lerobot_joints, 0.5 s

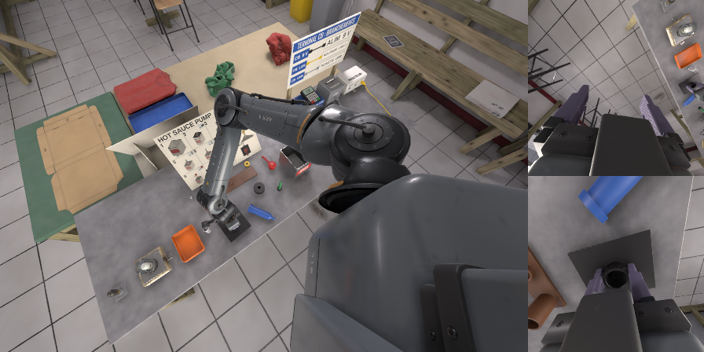R joints 69 33 -125 98 -46 -23 -74, 342 -192 851, 0 0 -100, -72 70 0, 43. L joints -29 130 30 117 -69 28 142, 423 358 1284, 0 0 -100, 0 -100 0, 94. Torso joints 766. Base. Head -79 66. Camera 171 -59 1716, 8 -40 -91, -98 -19 0
{"right_j1.pos": 69.4, "right_j2.pos": 32.7, "right_j3.pos": -124.8, "right_j4.pos": 97.8, "right_j5.pos": -45.7, "right_j6.pos": -22.7, "right_j7.pos": -74.3, "right_grip.pos": 46, "left_j1.pos": -28.5, "left_j2.pos": 129.6, "left_j3.pos": 30.3, "left_j4.pos": 116.6, "left_j5.pos": -69.1, "left_j6.pos": 28.0, "left_j7.pos": 141.9, "left_grip.pos": 100, "t1.pos": 765.6, "forward.pos": 0.0, "left.pos": 0.0, "turn_left.pos": 0.0, "pan.pos": -79.1, "tilt.pos": 65.7}

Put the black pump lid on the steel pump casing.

{"right_j1.pos": 73.7, "right_j2.pos": 45.8, "right_j3.pos": -123.7, "right_j4.pos": 114.9, "right_j5.pos": -51.2, "right_j6.pos": -28.0, "right_j7.pos": -72.0, "right_grip.pos": 35, "left_j1.pos": -28.6, "left_j2.pos": 129.6, "left_j3.pos": 30.3, "left_j4.pos": 116.7, "left_j5.pos": -69.1, "left_j6.pos": 27.9, "left_j7.pos": 142.0, "left_grip.pos": 100, "t1.pos": 766.0, "forward.pos": -0.3, "left.pos": -0.1, "turn_left.pos": 0.0, "pan.pos": -79.1, "tilt.pos": 65.7}
